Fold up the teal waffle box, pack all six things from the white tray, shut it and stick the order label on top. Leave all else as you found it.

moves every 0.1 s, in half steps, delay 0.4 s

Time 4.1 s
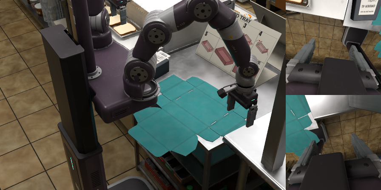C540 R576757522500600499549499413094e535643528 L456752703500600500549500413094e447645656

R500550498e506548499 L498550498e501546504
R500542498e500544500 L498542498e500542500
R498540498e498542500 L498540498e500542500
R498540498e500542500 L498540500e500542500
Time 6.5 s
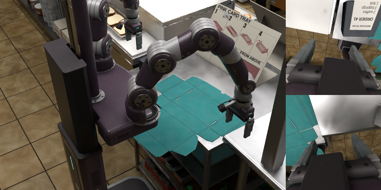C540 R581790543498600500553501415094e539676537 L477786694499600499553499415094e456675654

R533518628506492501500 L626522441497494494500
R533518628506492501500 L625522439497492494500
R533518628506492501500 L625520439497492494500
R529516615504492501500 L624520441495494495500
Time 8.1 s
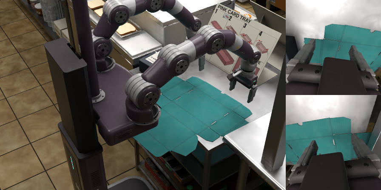C540 R597799602495600506563508423094e550703570 L549799662505600494563492423094e498696643

hold
hold
R500506498 L498506498
R506542491 L499544496
R513580481 L503584491
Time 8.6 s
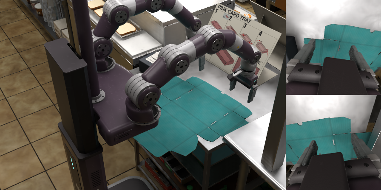C540 R597798602495600506563508423094e549702570 L549798662505600494563492423094e497696643

R515594479 L502598489
R513582483 L502586489500502500500
R506554491 L499558492
R499528496 L497532496
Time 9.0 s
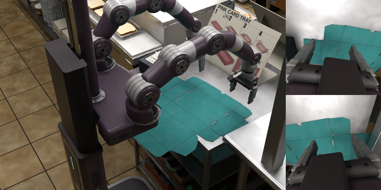C540 R598802601495600506563508423094e551705570 L549802662505600494563492423094e499698643

R496516499 L498518498
R496514501 L498514498
L500510498
hold
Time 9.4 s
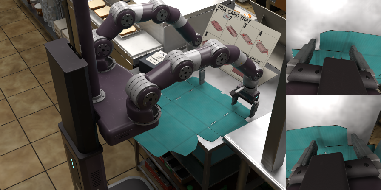C540 R601819598494600506563508423094e555719570 L550820660504600493562492422094e504712644

R498508500
hold
R498508502502500502500
R495506505 L503506493
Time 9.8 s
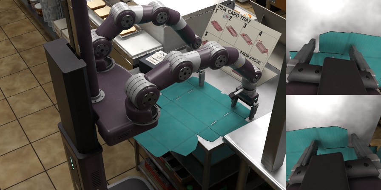C540 R600821598496600505563507423094e555720570 L549822660504600495562493422094e504713644

R492504510 L506504489
R486502515 L509502484
R486500515 L509500484
R490500510 L506500489
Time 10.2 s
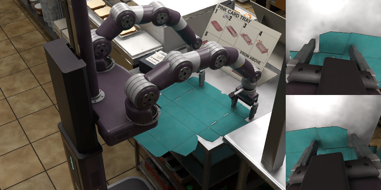C540 R600821598496600505563506423094e555720570 L549822660504600495562494422094e505713644

L503502493
hold
hold
R492498503 L503498493
